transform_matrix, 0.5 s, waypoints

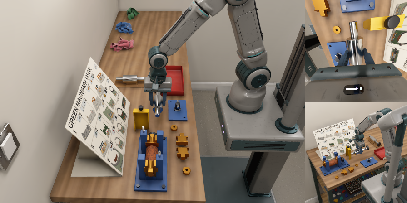R 457 64 961, 0 1 -100, 100 1 0, 43. Base. Camera 431 913 1684, 4 -76 -65, -100 -4 -2
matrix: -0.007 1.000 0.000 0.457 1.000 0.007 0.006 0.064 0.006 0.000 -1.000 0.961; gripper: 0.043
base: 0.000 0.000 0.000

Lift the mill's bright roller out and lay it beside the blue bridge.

matrix: -0.007 1.000 -0.001 0.456 1.000 0.007 0.001 0.051 0.001 -0.001 -1.000 0.888; gripper: 0.033
